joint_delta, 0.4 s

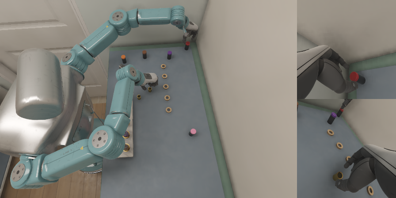R joints 124 -18 -93 76 -107 70 -110, 485 225 55, 0 0 -100, 87 50 0, 22, tips 15 21 124, 16 73 125, 6 43 74. L joints 126 53 -107 55 75 -68 43, 681 549 81, 0 0 -100, -77 -64 0, 26, tips 15 -19 125, 15 -75 125, 7 -44 74. Torso joints 147. Base. Camera 551 -204 799, -8 43 -90, 99 12 -3

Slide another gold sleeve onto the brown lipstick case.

R472501498506471502507497t500505500i500496499m500500500 L499500500501500501501499t501500499i500500500m500500499 B500500500
